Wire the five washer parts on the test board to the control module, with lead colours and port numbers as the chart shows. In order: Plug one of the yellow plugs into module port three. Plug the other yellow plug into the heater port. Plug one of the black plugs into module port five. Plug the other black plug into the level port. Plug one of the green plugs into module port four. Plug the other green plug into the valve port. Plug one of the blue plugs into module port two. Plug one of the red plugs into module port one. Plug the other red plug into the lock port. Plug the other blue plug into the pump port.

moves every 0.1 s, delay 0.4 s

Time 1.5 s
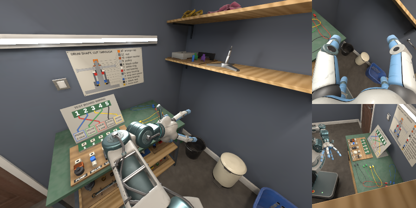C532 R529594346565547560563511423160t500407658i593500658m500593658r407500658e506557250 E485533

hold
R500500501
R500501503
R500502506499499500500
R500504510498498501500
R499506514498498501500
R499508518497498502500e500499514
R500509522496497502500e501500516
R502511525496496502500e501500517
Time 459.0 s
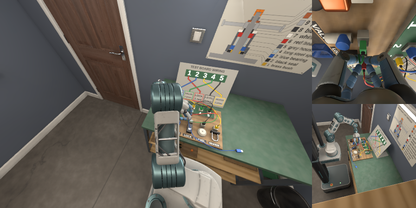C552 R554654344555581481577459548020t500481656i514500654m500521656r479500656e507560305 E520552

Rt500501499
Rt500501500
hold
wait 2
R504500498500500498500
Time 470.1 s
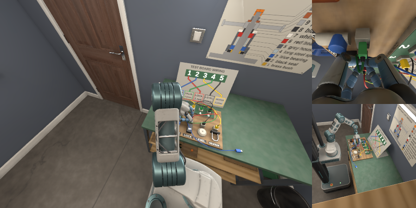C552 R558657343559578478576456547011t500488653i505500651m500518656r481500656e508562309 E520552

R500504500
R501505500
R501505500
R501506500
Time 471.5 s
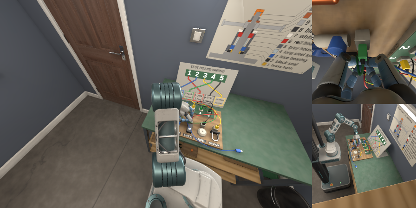C552 R558658343559578479576455547013t500487653i506500651m500519656r481500656e508562309 E520552

R507487497507499522500r499500500
R507488498507500522500t500497501i505500501r501500500
R508487497508500522500t500503499i495500499m500496499r504500499
R508488497508499522500t500509497i487500496m500490497r510500496
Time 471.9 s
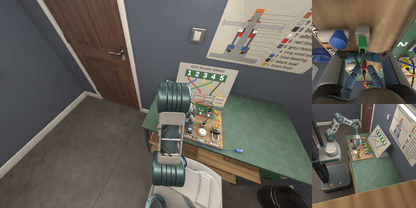C552 R559656343545588484582466545036t500472658i525500657m500527658r473500658e512557303 E520552

R507489498507499521500t500514495i479500492m500483493r517500493
R505493499504500514500t500519492i473500486m500475487r524500487
R503498499502500505500t500501502i501500503m500501503r498500503
R500501500t500504504i500500506m500500506r501500506
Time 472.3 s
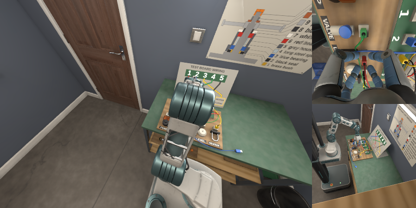C552 R561651342515599494589489544037t500470658i528500658m500526657r474500657e521550292 E520552

R500502500t500502505m500511506r488500506
R501504500t500502501i500500502
R500506500t500502499i498500499m500500499r500500499
R500507500t500508495i487500492m500482492r518500493
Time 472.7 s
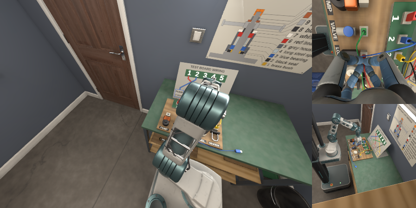C552 R562649341500600500590500544011t500483654i512500653m500513653r487500653e527548289 E520552

R500508500t500513493i481500489m500474488r526500489
R500510499t500509495i486500492m500482492r518500492
R500511499t500508496i487500493m500484492r516500492
R500510500t500508496i485500492m500483491r517500491
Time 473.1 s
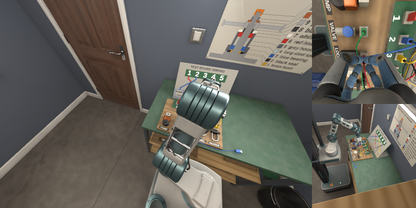C552 R562651342500600500590500544015t500485657i512500656m500519657r480500657e527549290 E520552

Ri484500491m500482490r518500490
R500504500t500509495i483500490m500481489r519500489
R500501499
R500498499t500502498i493500495m500490494r510500494
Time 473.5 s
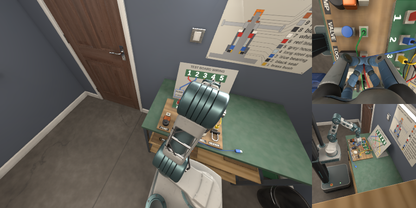C552 R562652342500600500590500544004t500489655i510500655m500512656r487500656e528549291 E520552

R500496499t500487501i511500500m500508499r493500499
R501495500t500483501i523500502m500521501r480500501
R500495500t500478503i525500503m500524502r477500502
R500496500t500485502m500518502r483500502
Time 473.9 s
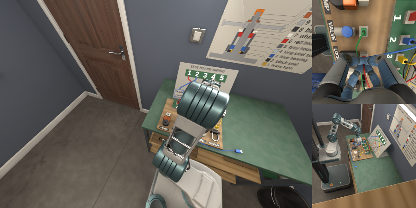C552 R562652341500600500590500544004t500489655i510500655m500512656r487500656e528549290 E520552

R500497500i508500501m500508501
R500498500
hold
hold
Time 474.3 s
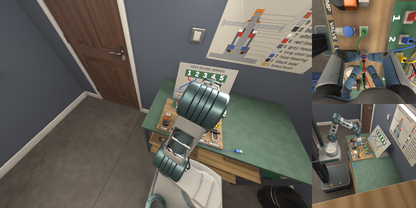C552 R562650341500600500590500544041t500471657i530500657m500530657r470500657e527548290 E520552

R500481500
R500462500
R500455500500497500500
R501458500499494499500
R501465500498488496500
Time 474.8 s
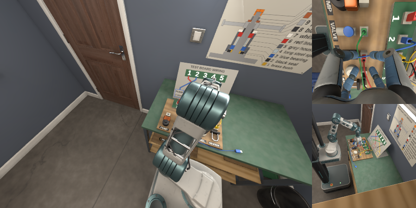C552 R562649341500600500590500544051t500465657i534500658m500535657r465500657e527548289 E520552

R500472499498481494500
R503475497497476493500
R510475494495473492500
R518482489493471491500
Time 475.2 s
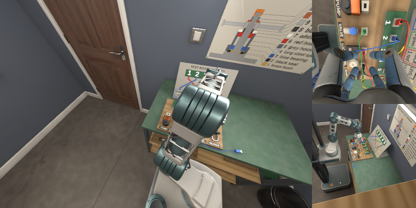C552 R562632341501600500588499548051t500465657i534500658m500535657r465500657e523546284 E520552

R524491485493470491500
R527499482492471491500
R528503482491471491500
R528505482489471491500
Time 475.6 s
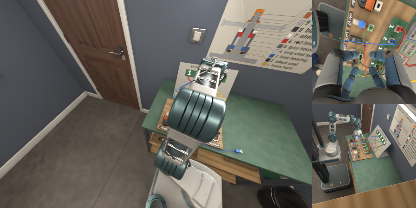C552 R564620340511599498567494574051t500465657i534500658m500535657r465500657e520545281 E520552

R529505482488472491500
R528505482488472491500
R528505481487472492500
R528504481486473492500
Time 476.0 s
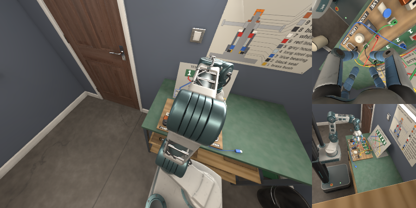C552 R575619333525597496528496596051t500465657i534500658m500535657r465500657e520545279 E520552

R529504482485473492500
R528505482484474492500
R528505482483475492500
R528505482482475493500
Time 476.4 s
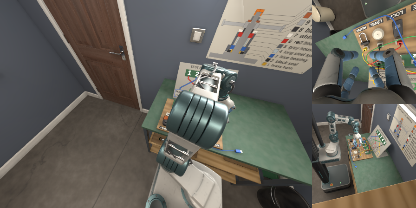C552 R588620325538592493487513598051t500465657i534500658m500535657r465500657e520544278 E520552

R528504482482475493500
R528505481481476493500
R527506482480476493500
R527509482479477494500
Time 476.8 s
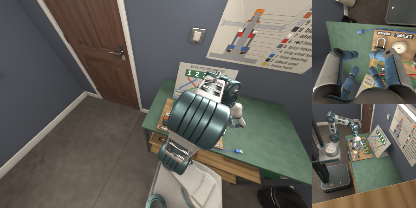C552 R600622318551585491454537581051t500465657i534500658m500535657r465500657e520544278 E520552

R525511481478478494500
R522516480478479494500
R518521481477479494500
R513526483476480494500
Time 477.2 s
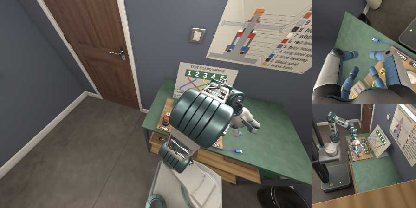C552 R612624310563577489435560546051t500465657i534500658m500535657r465500657e522544279 E520552

R507529485476481494500
R502531487476482494500
R498531488475483495500
R496529492477486496500
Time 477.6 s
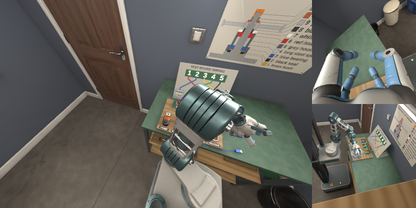C552 R622630302573567486432574501051t500465657i534500658m500535657r465500657e527545283 E520552

R495525494481489496500
R495523494488492497500
R496522494493496499500
R498514495
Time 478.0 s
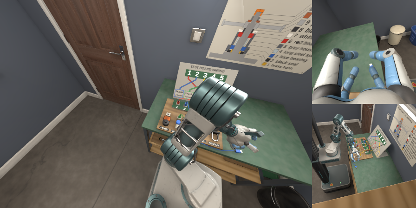C552 R624642296582556485444571458051t500465657i534500658m500535657r465500657e538548293 E520552

R499505498499499500500
Re481506478
Re480505478
Re480506477
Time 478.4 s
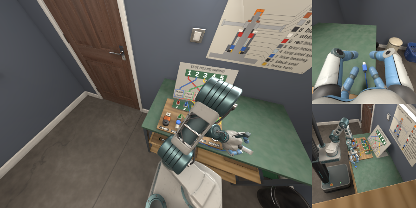C552 R622652294586549484453562438051t500465657i534500658m500535657r465500657e546557305 E520552

Re480506477
hold
hold
R510513499500496500500t500505500i495500500m500495500r504500500
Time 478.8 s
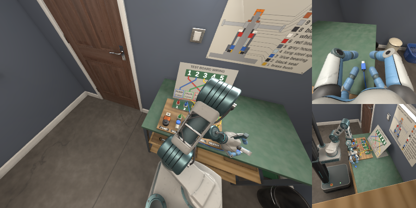C552 R622654293586549485453562437051t500465657i534500658m500535657r465500657e547558305 E520552

R517524498500493500500
R514519498500494500500t500505500m500495500
R505507499t500501500m500499500r501500500
Rt500504499i494500498m500494498r505500499e488501487
R500502500t500501500i499500500m500499500r502500500
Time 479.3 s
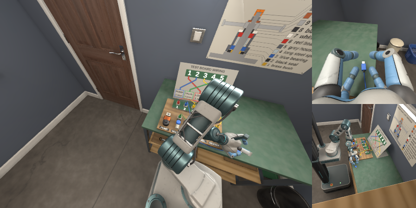C552 R625657293586549488456562435047t500467657i532500658m500533657r467500657e551560307 E520552

R501510500t500503499i496500499m500496499r503500499
R501517500t500504501i497500501m500497501r503500501
R500514500
R499506500t500504501i496500501m500497501r503500501
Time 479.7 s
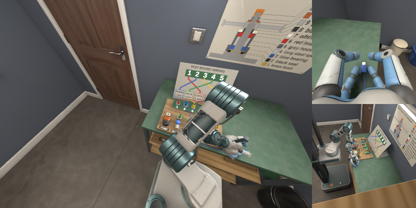C552 R627660293587549491458562433038t500471657i528500657m500528657r470500657e558564308 E520552

Rt500503500m500496500r504500500e482500484
Ri499500500m500499500r501500500e483499483
R500500500t500504498i495500498m500495498r505500498e483499483
Ri494500497m500494497r506500497e483499483
